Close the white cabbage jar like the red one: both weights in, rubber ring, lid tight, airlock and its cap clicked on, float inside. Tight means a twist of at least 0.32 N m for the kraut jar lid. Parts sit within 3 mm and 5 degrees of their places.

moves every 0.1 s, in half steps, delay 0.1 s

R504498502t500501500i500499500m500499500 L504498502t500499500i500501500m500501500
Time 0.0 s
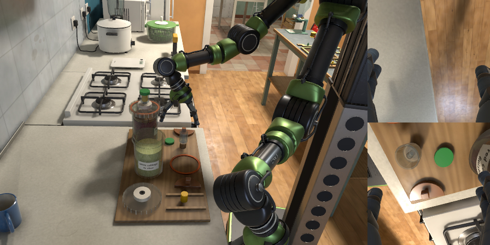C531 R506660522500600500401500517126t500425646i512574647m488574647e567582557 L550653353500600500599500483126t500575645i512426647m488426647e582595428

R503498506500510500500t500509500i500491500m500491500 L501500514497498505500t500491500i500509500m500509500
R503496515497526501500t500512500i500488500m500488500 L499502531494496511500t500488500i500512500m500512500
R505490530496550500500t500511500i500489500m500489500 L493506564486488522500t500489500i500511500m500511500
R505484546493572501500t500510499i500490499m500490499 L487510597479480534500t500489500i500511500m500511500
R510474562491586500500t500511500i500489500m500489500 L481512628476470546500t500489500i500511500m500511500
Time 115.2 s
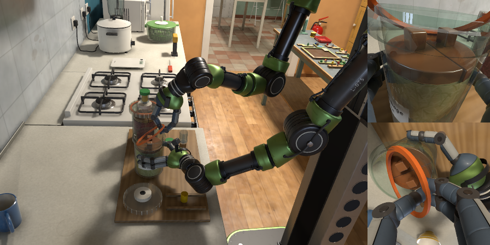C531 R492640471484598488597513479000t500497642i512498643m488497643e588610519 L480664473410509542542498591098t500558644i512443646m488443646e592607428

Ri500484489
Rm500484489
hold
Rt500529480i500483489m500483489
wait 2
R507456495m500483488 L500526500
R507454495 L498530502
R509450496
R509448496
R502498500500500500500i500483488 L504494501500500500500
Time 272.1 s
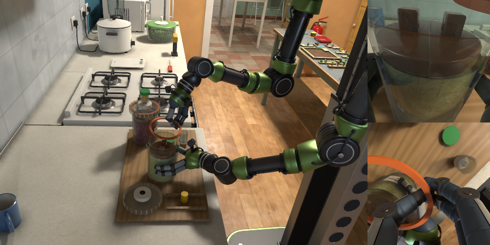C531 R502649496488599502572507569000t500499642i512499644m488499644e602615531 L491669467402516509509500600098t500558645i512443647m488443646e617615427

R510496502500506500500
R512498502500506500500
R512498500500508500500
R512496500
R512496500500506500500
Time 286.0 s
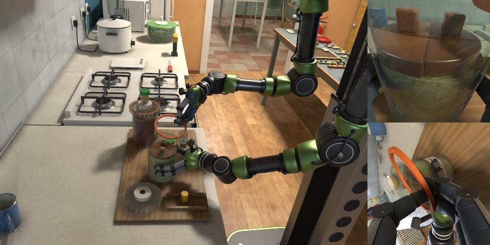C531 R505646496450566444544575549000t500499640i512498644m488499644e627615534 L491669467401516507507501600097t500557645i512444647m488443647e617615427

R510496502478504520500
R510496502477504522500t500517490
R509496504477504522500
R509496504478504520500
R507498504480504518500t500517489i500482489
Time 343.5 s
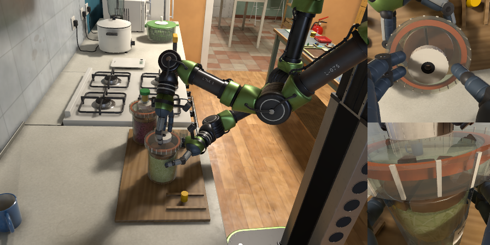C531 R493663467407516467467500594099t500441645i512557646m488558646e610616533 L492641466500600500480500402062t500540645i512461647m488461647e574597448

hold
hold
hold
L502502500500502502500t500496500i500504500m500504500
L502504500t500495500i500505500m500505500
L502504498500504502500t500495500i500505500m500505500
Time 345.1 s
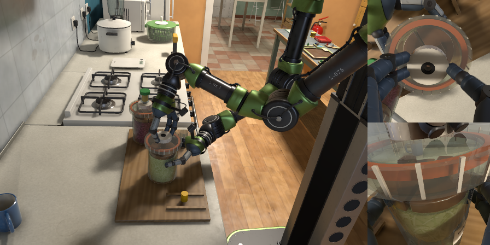C531 R493663467407516467467500594099t500441645i512557646m488558646e610616533 L492642466501600500437501423047t500532645i512468646m488468646e579601446

L502498500500618502500
L502498500500610502500
L502498500502598502500
L502498500502574502500
L502498498502548502500
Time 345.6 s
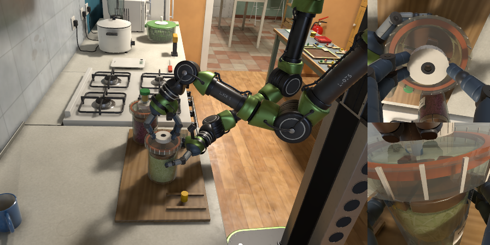C531 R493663467407516467467500594099t500441645i512557646m488558646e610616533 L492642467500600499401500486047t500532645i512468646m488468646e587606440

hold
L502498498500510500500
L502498500500504500500
hold
hold
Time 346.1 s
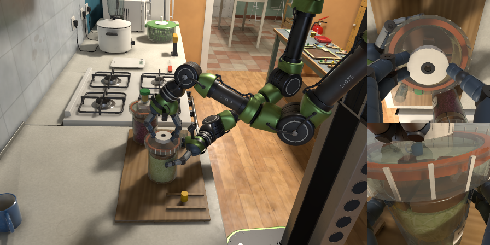C531 R493663467407516467467500594099t500441645i512557646m488558646e610616533 L492642467500600500400500502047t500532645i512468646m488468646e589607438

hold
L502496498500498500500t500492498i500507499m500506499
L502496498500494500500t500499500i500501500m500501500
L502494498500482500500t500501500i500498500m500498500
L502494498500466500500t500502500i500497500m500497500
L502494498500440500500t500503500i500496500m500496500
L504496499500416500500t500505500i500495500m500495500
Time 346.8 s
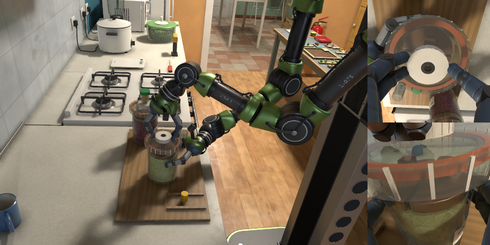C531 R493663467407516467467500594099t500441645i512557646m488558646e610616533 L492641466500600500400500494052t500535645i512465646m488466646e588607439

L504498499500396500500t500505500i500497500
L502498500500386502500i500498500
L502498500500380502500
L502498500500380502500
L502498498498386502500
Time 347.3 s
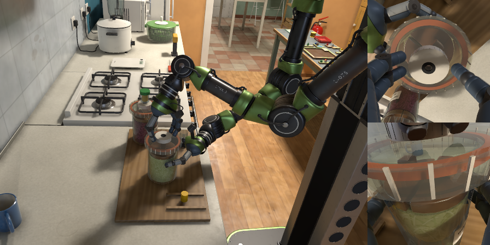C531 R493663467407516467467500594099t500441645i512557646m488558646e610616533 L492641466500600501425501434061t500540645i512462646m488461646e583603444

L502498498498400500500
L502496498498426500500
L502496498500452500500
L502498498500474500500
hold
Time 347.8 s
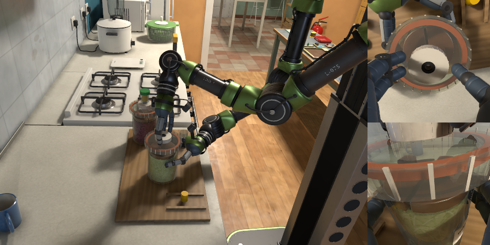C531 R493663467407516467467500594099t500441645i512557646m488558646e610616533 L492641466500600500478500402062t500540645i512461646m488461646e574597448

L502498498
hold
hold
L502500498500502500500t500495500i500505500m500505500
L500502498500504500500
L502502498500506500500t500495500i500505500m500505500
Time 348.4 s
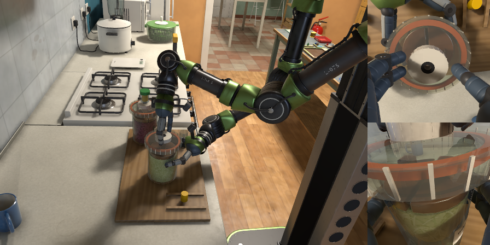C531 R493663467407516467467500594099t500441645i512557646m488558646e610616533 L492641466500600500483500401060t500539645i512462646m488462646e574596448

L502502498500506500500t500495500i500505500m500505500
L502500498500506500500t500496500i500505500m500500501
L502500498500508500500t500496500i500501500m500499500
L502498498500518500500i500503500m500503500
L502498498500534500500t500491498i500508498m500510498
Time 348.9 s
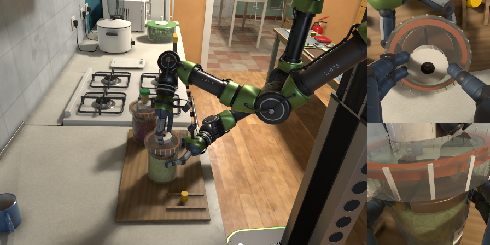C531 R493663467407516467467500594099t500441645i512557646m488558646e610616533 L492641466500600500480500402051t500533645i512467647m488465647e574596448

L502498500500558500500t500485496i500513497m500514497
L502500500500582500500t500485496i500514497
L502498500500602500500t500484496i500514497m500514497
L502498500502612502500
L502498500502618502500
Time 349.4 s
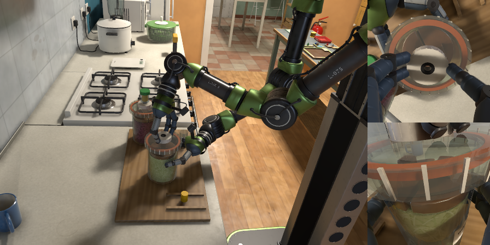C531 R493663467407516467467500594099t500441645i512557646m488558646e610616533 L492642466501600500443500418047t500532645i512468646m488467646e579601446

L502498500502618502500
L502498500500610502500
L502498500500598502500
L502498500500574502500
L502498500502548500500
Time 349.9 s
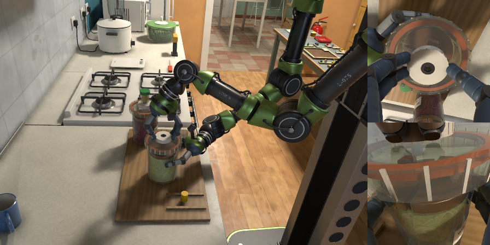C531 R493663467407516467467500594099t500441645i512557646m488558646e611616533 L492642466500600499402500480047t500532645i512469646m488467646e587606440

hold
hold
L502498500500504500500
hold
hold
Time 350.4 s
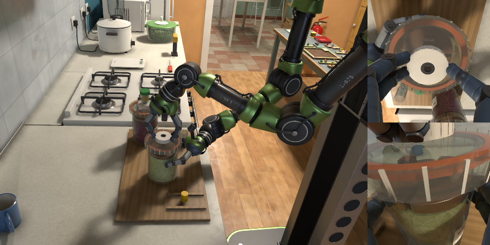C531 R493663467407516467467500594099t500441645i512557646m488558646e610616533 L492642466500600500400500501047t500532645i512468646m488467646e588607438

hold
L502498498500498500500t500488497i500510498m500510498
L504496499500494500500t500496500i500503500m500503500
L502494498500482500500t500501500i500499500m500499500
L502494498500466500500t500502500i500498500m500498500
L502496498500440500500t500503500i500497500m500497500
